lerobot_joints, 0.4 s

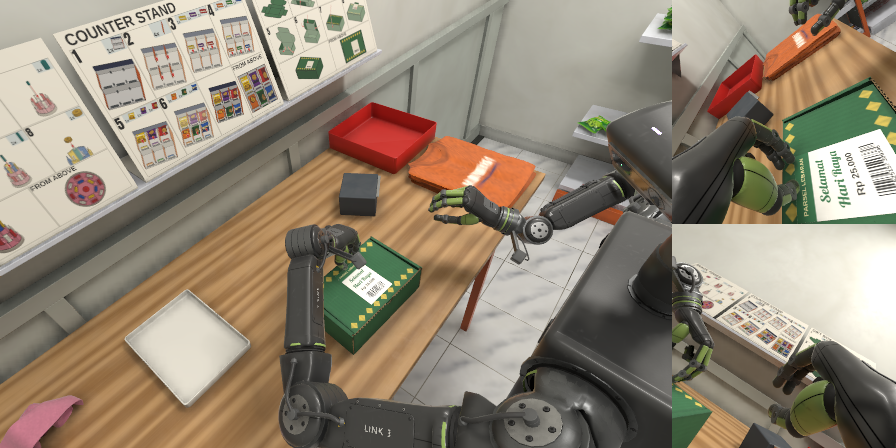R joints 28 79 -71 134 101 49 -47, 426 -198 167, 83 37 -41, 37 17 91, 18, tips 15 31 125, 24 63 125, 6 63 125, -10 40 66, -21 39 60. L joints 59 24 -51 85 -101 69 151, 528 15 98, 3 -13 -99, -27 95 -14, 19, tips 15 -31 124, 24 -64 125, 6 -64 125, -10 -40 66, -21 -39 60. Torso joints 378. Base. Camera 94 445 816, 53 -49 -70, -72 -69 -6
{"right_j1.pos": 28.5, "right_j2.pos": 79.0, "right_j3.pos": -70.8, "right_j4.pos": 133.7, "right_j5.pos": 101.1, "right_j6.pos": 48.7, "right_j7.pos": -46.8, "right_grip.pos": 19, "right_thumb_x.pos": 14.9, "right_thumb_y.pos": 30.5, "right_thumb_z.pos": 124.6, "right_index_x.pos": 23.9, "right_index_y.pos": 63.4, "right_index_z.pos": 125.3, "right_middle_x.pos": 6.3, "right_middle_y.pos": 63.2, "right_middle_z.pos": 125.4, "right_ring_x.pos": -9.7, "right_ring_y.pos": 40.1, "right_ring_z.pos": 66.0, "right_little_x.pos": -21.1, "right_little_y.pos": 38.9, "right_little_z.pos": 59.6, "left_j1.pos": 58.6, "left_j2.pos": 23.8, "left_j3.pos": -51.3, "left_j4.pos": 84.9, "left_j5.pos": -101.1, "left_j6.pos": 69.4, "left_j7.pos": 150.8, "left_grip.pos": 20, "left_thumb_x.pos": 14.8, "left_thumb_y.pos": -30.6, "left_thumb_z.pos": 124.1, "left_index_x.pos": 23.6, "left_index_y.pos": -64.2, "left_index_z.pos": 125.4, "left_middle_x.pos": 6.2, "left_middle_y.pos": -64.4, "left_middle_z.pos": 125.0, "left_ring_x.pos": -9.7, "left_ring_y.pos": -40.3, "left_ring_z.pos": 66.1, "left_little_x.pos": -21.3, "left_little_y.pos": -38.9, "left_little_z.pos": 59.8, "t1.pos": 377.9, "forward.pos": 0.0, "left.pos": 0.0, "turn_left.pos": 0.0}

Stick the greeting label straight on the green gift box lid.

{"right_j1.pos": 28.5, "right_j2.pos": 79.1, "right_j3.pos": -70.8, "right_j4.pos": 134.0, "right_j5.pos": 101.2, "right_j6.pos": 48.8, "right_j7.pos": -47.1, "right_grip.pos": 19, "right_thumb_x.pos": 14.8, "right_thumb_y.pos": 30.6, "right_thumb_z.pos": 124.6, "right_index_x.pos": 23.7, "right_index_y.pos": 63.1, "right_index_z.pos": 125.2, "right_middle_x.pos": 6.3, "right_middle_y.pos": 63.1, "right_middle_z.pos": 125.4, "right_ring_x.pos": -9.8, "right_ring_y.pos": 40.2, "right_ring_z.pos": 65.3, "right_little_x.pos": -20.9, "right_little_y.pos": 38.8, "right_little_z.pos": 59.7, "left_j1.pos": 58.8, "left_j2.pos": 32.4, "left_j3.pos": -46.6, "left_j4.pos": 93.4, "left_j5.pos": -95.7, "left_j6.pos": 73.3, "left_j7.pos": 152.6, "left_grip.pos": 53, "left_thumb_x.pos": 15.4, "left_thumb_y.pos": -13.5, "left_thumb_z.pos": 124.5, "left_index_x.pos": 23.6, "left_index_y.pos": -79.2, "left_index_z.pos": 125.4, "left_middle_x.pos": 6.2, "left_middle_y.pos": -79.4, "left_middle_z.pos": 125.0, "left_ring_x.pos": -9.7, "left_ring_y.pos": -40.2, "left_ring_z.pos": 66.2, "left_little_x.pos": -21.5, "left_little_y.pos": -38.8, "left_little_z.pos": 60.2, "t1.pos": 377.9, "forward.pos": 0.1, "left.pos": 0.0, "turn_left.pos": 0.0}
